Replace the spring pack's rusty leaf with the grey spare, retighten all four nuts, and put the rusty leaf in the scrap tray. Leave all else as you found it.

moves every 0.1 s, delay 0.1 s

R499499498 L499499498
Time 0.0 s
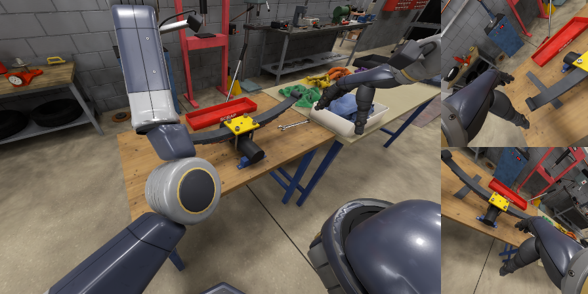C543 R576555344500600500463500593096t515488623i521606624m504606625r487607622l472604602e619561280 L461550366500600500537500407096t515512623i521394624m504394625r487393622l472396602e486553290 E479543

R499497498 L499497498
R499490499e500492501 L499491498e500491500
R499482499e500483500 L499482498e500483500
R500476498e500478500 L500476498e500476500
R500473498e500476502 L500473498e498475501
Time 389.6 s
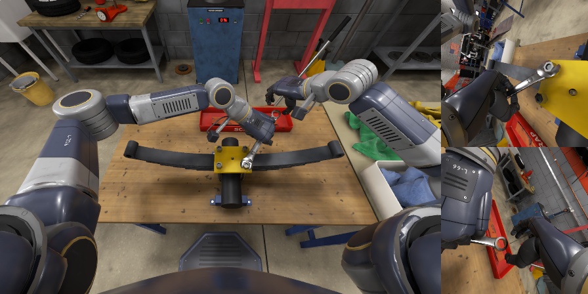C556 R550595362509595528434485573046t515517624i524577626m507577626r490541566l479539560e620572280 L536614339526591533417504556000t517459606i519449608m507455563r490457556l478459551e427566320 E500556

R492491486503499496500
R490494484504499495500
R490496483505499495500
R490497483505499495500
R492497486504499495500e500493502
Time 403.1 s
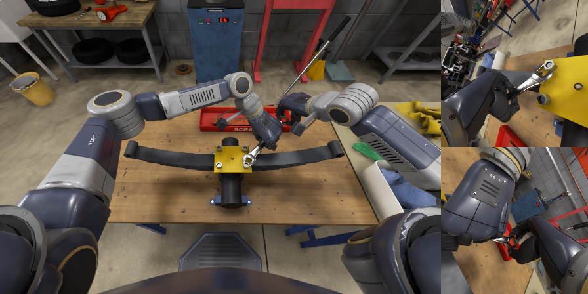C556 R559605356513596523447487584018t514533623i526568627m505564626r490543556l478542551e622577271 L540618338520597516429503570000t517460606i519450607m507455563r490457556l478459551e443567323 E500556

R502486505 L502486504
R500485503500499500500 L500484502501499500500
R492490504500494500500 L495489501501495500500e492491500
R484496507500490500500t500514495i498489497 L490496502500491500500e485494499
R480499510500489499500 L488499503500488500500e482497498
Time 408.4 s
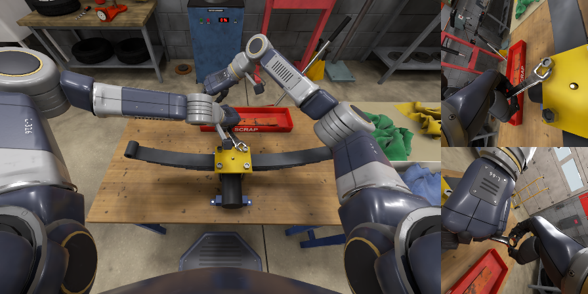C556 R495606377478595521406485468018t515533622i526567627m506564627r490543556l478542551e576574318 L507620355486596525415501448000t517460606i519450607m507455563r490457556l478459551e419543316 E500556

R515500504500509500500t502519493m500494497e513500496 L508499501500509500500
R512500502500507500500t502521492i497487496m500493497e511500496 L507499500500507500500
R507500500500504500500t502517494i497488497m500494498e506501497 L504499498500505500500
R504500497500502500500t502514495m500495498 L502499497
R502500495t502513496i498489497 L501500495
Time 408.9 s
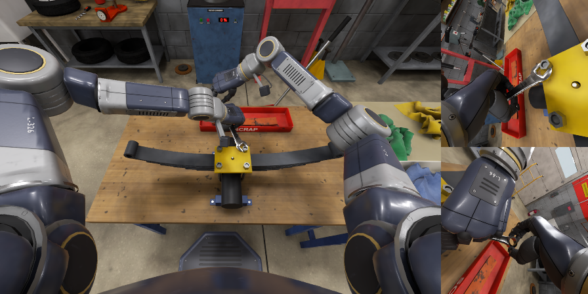C556 R501606380481595523403485481018t514534622i526568627m506564627r490543556l478542551e582574316 L511619356489596527409501460000t517460606i519450607m507455563r490457556l478459551e420542317 E500556

R502500495 L502500494
hold
hold
hold
R501500496 L501500497
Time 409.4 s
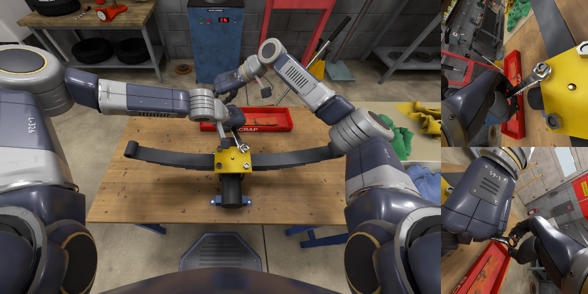C556 R502606378481595523403485481018t515533623i526567627m506564626r490543556l478542551e583575315 L511620355489596527409501459000t517460606i519450607m507455563r490457556l478459551e420543317 E500556

R504500495500501500500 L503500495500501500500e503499501
R511500499500506500500 L506500497500506500500e503498501
R517499504500510500500 L508500501500510500500e503498501
R520500505500512500500t502514495 L509500502500512500500e505500502
R519500504500512500500t502517494i497488498m500493498 L509499502500512499500e503504502
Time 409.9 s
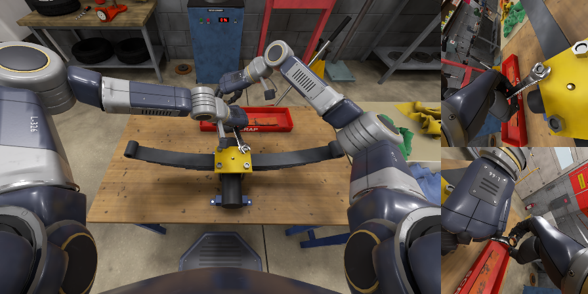C556 R509606380484595525401485494018t514533622i527568627m506564627r490543556l478542551e589576312 L515620355493596528404501472000t517460606i519450607m507455563r490457556l478459551e423542318 E500556

R512499501500507500500t503519492i497487497m500493497 L505499501500508499500
Rt503520492m500492497 L501499500
R500499498500500499500i497486496
hold
L500499498
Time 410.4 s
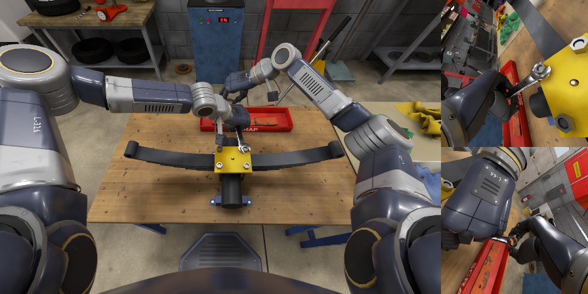C556 R512607380486595526401485501017t514534622i527568627m506565627r490543556l478542551e591576311 L516620355496596528402502479000t517460606i519450607m507455563r490457556l478459551e422543318 E500556

R500499498500500500500
R503499499500502500500 L502499499501502500500
R510499500500506500500 L505499499501506500500
R512499500500507500500 L505499499500507500500
hold
hold
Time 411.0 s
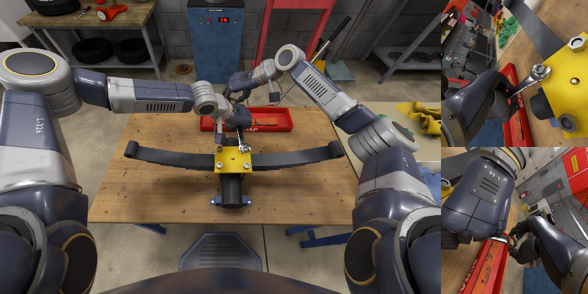C556 R515606381487595527401485508017t514534622i527568627m506565627r490543556l478542551e594577309 L518620356498596529401502486000t517460606i519450607m507455563r490457556l478459551e422545318 E500556

R500500498
hold
hold
R510499499500506499500 L505499499500506500500
R519499500500512499500 L509499500500512500500
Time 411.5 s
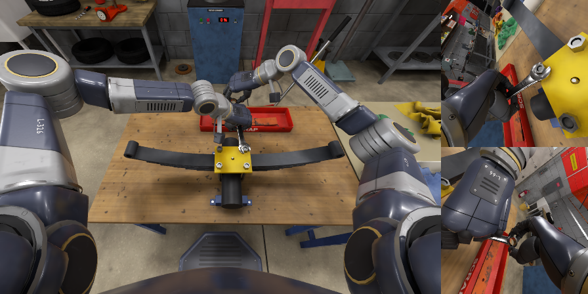C556 R517607381489596527402485512017t514534622i527568627m506565627r490543556l478542551e595577308 L519620356499596529401502489000t517460606i519450607m507455563r490457556l478459551e423547318 E500556

R523499499500514500500e517497488 L510500500500514500500
R523499498500514500500 L511499499500514500500
R523499496500514500500 L511499499500514500500
R521499496500513500500 L509499498501513500500
R513499496500508499500 L505499498501508500500e506507502
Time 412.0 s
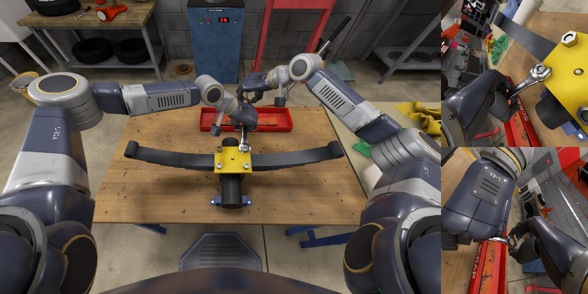C556 R530607381496596529408485537017t514535622i527568627m506565627r490543556l478542551e604576300 L525620356506596528401502516000t517460606i519450607m507455563r490457556l478459551e425558320 E500556

L501499498500503500500
L499499499
hold
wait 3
L498500499
hold
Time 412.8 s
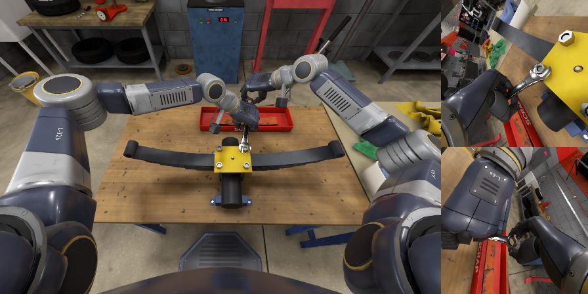C556 R531606381498595530409485540017t514535622i527568627m506565627r490543556l478542551e605576299 L525620356507596528402502518000t517460606i519450607m507455563r490457556l478459551e426557320 E500556

L499499499
hold
hold
R508499496500505500500e506497494 L504500498500506500500
R518499494500511500500e512496488 L508500497500512500500
R522499492500514500500e514497485 L511499496500514500500
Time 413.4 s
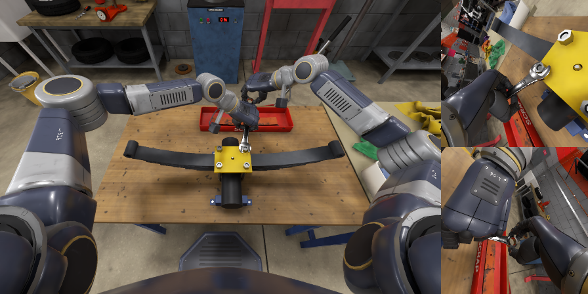C556 R534607380499595530412485545017t514535622i527568627m506565627r490543556l478542551e608575296 L526620356509596527403502524000t517460606i519450607m507455562r490457556l478459551e428560321 E500556

R522499491500514500500 L511499495500514500500t502489494i502509494m500499499r499499499l500499499
R521499489500514499500 L509499496501514500500t501495497i501504497m500499498r499499498l500499498
R518499489500513499500 L508499496501513500500t501499499i500500499l500499499
R511499493500508500500 L505499496500508500500t501494497i501505497m500501502r500501502l501501501
Lt502490494i502509494m500501503l501501502
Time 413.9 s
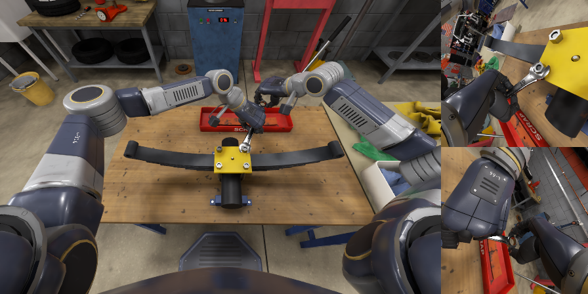C556 R545607376506595529426485565017t514535622i527568627m506565627r490543556l478542551e614575289 L532620355515596525412501548000t517460606i519449607m507454561r489456554l478458550e435565322 E500556

Lt503488493i503511493r500501502
Lt503488493
R500499497500501499500 L499499499500501500500r500500499
R507498493500506499500t503512496i497488497m500494498 L503499497500506500500m500500499l500500499
R515499488500511500500t503513496e507497490 L507499495500511500500
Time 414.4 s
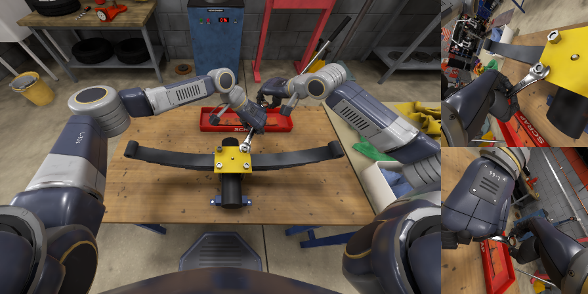C556 R546607376507595529428485567017t514535622i527568627m506565627r490543556l478542551e615575288 L532620354516596524414501550000t517459606i519450607m507455564r490457557l478459552e436565322 E500556

R519499485500513500500t503516494i496487497m499492497 L509499493500513500500
R518499484499514500500t504519493i496486497 L509499492500514500500
R517499483499514500500t504520492i496485496m500491496 L508499492500514500500e521501502
R515499484500513499500t503516494i497486496m500493497 L506499493500513500500e518498501
R508499490500508499500t503511496i497487497m500494498 L503499496500508500500
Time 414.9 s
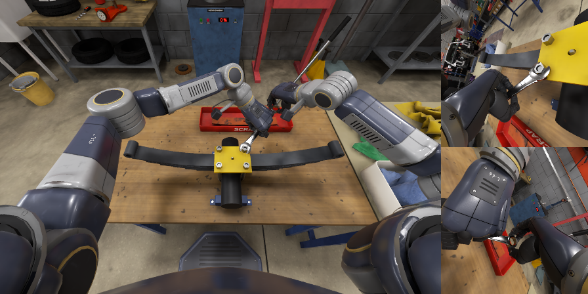C556 R556607368514596526447485583017t514535622i526569627m506565627r490543556l478542551e619576280 L537620351521596519429502571000t517459606i519450607m507455563r490457556l478459551e445566323 E500556

R502499496m500494498
Rt503513496 L499499499
Rt503516494i497486496m500493497
R500498498500501500500t504520492i497485496m500491497 L500499498
R504498493500505500500t503516494i497486497m500493498 L502499496501504500500
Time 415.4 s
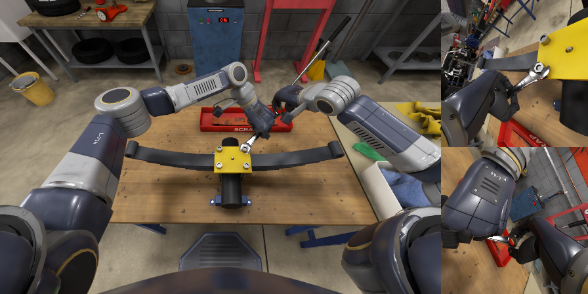C556 R558607367516596525451485586018t514534622i526568627m505565627r490543556l478542551e619576279 L538620351522596518433502574000t517459606i519450607m507455563r490457556l478459551e447566323 E500556

R508499489500508499500t503518492i497486496m500492497 L503499494501508500500
R506499491500506499500t503516494m500493497 L502499496500506500500
R502499496500502500500t502512496i497487497m500494498 Lt502490494i502509494m500499499r500499499l500499499
Rt503513496 Lt502488493i502511493
Rt503516494i497486496m501493497 Ll500499500
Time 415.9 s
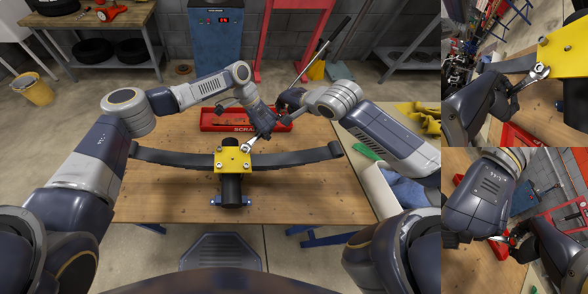C556 R560607364517595524458485589018t514534622i526569627m505565627r490543556l478542551e620577277 L539620350523596516439501579000t517459606i519450607m507455562r490457555l478458550e450567323 E500556

R500499498t503519492i497485496m500491497 L499500498l501500501
R503499493500504500500 L501499496500504500500i502511493m500500501
R507499488500508500500 L503499494500508500500
R508499486500510500500 L504499493500510500500
R507499486500509499500t503515494i497486496m501493497 L503499493500509500500t503488493
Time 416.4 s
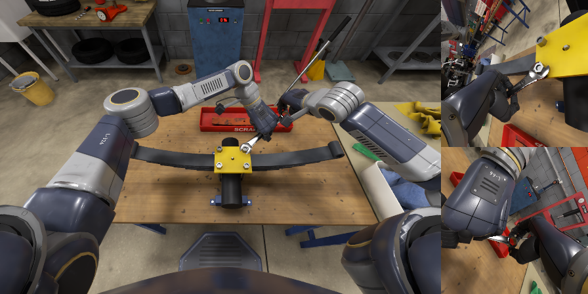C556 R562607361519596523465485592017t514535622i526569627m505565627r490543556l478542551e621578275 L540620348525596514445502583000t517459606i520450607m507454563r490456555l478458551e454567323 E500556

R504499491500506499500t502511496i497487497m501494498 L502499495500505500500
Rt503513496
R499499498499500500500 Lt502493496i501506496m500500498r500499499l500499499
Rt503516494m500493497 Lt501498498i500501498m500499497r500499498l500499498
Rt503518493i497485496m500492497 Lt501500499i501500499m499500500r500501500l500501500
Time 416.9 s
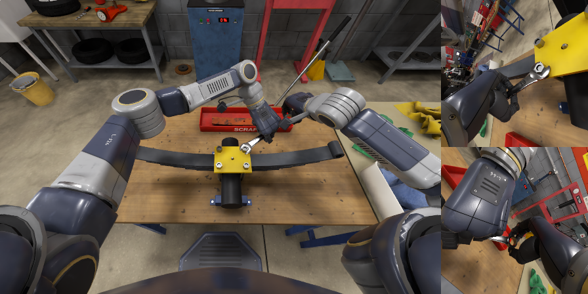C556 R564607358521596521472485595018t514534622i526569627m506565627r490543556l478542551e621579274 L541620347525596513450502587000t517459606i519450607m507454562r490456555l478457550e455567323 E500556

R499499499t503519492m500491497 Lm500501504r500502503l501502503
R497499502500497500500e500494504 L498499500501498500500m500502505r500502504l501502504
R495498505500495500500e500494505 L497499501501496500500m500501505r500501504
R495498504t502512496i497488497m500494498 L497499501500497499500m500501503l501501502
Lt501497498i500503498m500500503r500501502l501501502
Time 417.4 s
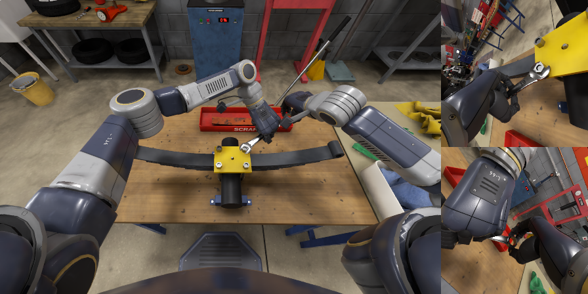C556 R563607360520596522468485594017t514535622i527568627m506564627r490543556l478542551e621577275 L541620348525596514448501585000t517460606i520449607m507456565r490458558l478459553e454567323 E500556

R500499500t502512496 L500499500500499500500t502492496i501507496m500500501r500500501
R501498501 L501499501t502488493i502511493m500500499r500500499l500499499
R502498502 L502499503m500500497r500499498l500499498
R503497504 L503498504i499510494r500499497
R504496505 L504496505i502511493m500500497l500499498
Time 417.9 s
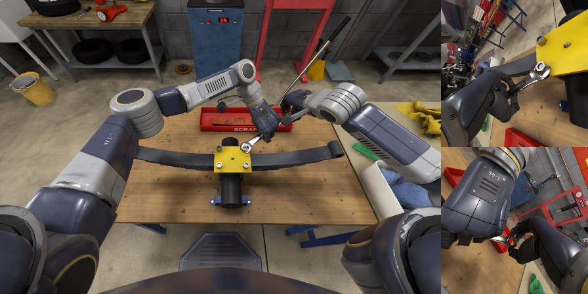C556 R564606361520596522468485593018t514534622i526568627m506564627r490543556l478542551e621577275 L542620349525596514446501584000t516460605i519449607m507456565r490458558l478459553e456567323 E500556

R505495506 L505495505t503488493m500499498r500499498
R505492506 L505492505
R505489505 L505488505
R504486503 L503485503
R500485502500499499500 L500485501e504488500
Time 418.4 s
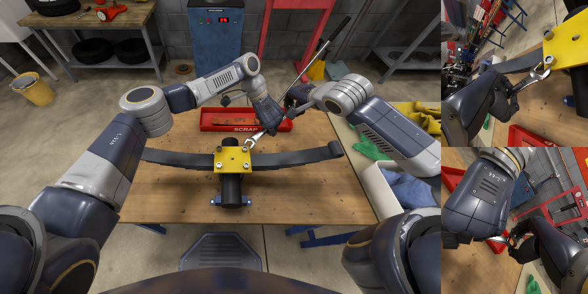C556 R567602365520596522468485594018t514534622i526568627m506564627r490543556l478542551e621574276 L545616353525596514447502585000t516460606i519450607m507455563r490457556l478458551e462564322 E500556

R492490505500495499500 L495490501500495500500e493493502
R485496509500490500500 L489496501500490500500e479499503
R480499511500487500500 L485499501500487500500
R477500512501485500500 L484499502500485500500
R475499513501484500500e492497516 L484499502500484499500
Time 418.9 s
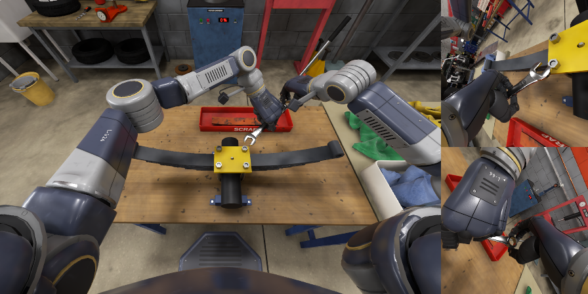C556 R561599370517596524453486587018t514534622i526568627m506564627r490543556l478542551e619572282 L541613354522596518434501575000t516460606i519450607m507455563r490457556l478458551e450562324 E500556

R472499513500482500500e490497519 L483500501500483499500
R470500513500481500500t502514495i497488497e488498521 L482500502500482500500
R469500512500482501500t502517494i497487497m500494497 L482499502500481500500
R469499511500482500500t503519493i497486497m500493497 L482499503500481500500
R468500511501481500500t503520492i497486496m500492497 L482499503500482500500
